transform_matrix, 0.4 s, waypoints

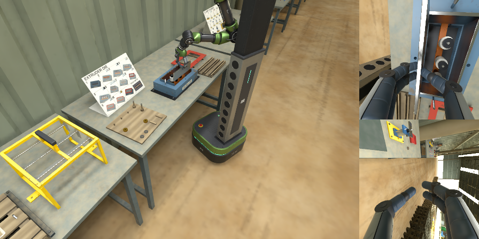R 262 -662 1246, 35 -87 -34, 13 -32 94, 12, tips 0 -15 146, 12 14 147, -12 14 146. L 169 381 1026, -16 -2 -99, 93 34 -16, 2, tips 0 10 144, 12 -9 146, -12 -8 146. Base. Camera -980 1297 1846, 58 -45 -68, -61 -79 1
right matrix: 0.928 0.129 0.350 0.262 0.373 -0.318 -0.871 -0.662 -0.001 0.939 -0.343 1.246; gripper: 0.012; thumb: 0.000 -0.015 0.146; index: 0.012 0.014 0.147; middle: -0.012 0.014 0.146
left matrix: -0.339 0.927 -0.160 0.169 0.940 0.341 -0.018 0.381 0.038 -0.157 -0.987 1.026; gripper: 0.002; thumb: 0.000 0.010 0.144; index: 0.012 -0.009 0.146; middle: -0.012 -0.008 0.146
base: 0.000 0.000 0.000

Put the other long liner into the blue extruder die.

right matrix: 0.928 0.129 0.350 0.262 0.373 -0.319 -0.871 -0.662 -0.001 0.939 -0.344 1.246; index: 0.012 0.014 0.146
left matrix: -0.330 0.926 -0.184 0.170 0.943 0.330 -0.031 0.380 0.032 -0.184 -0.982 1.019; gripper: 0.000; thumb: 0.000 -0.012 0.132; index: 0.012 0.010 0.136; middle: -0.012 0.011 0.137
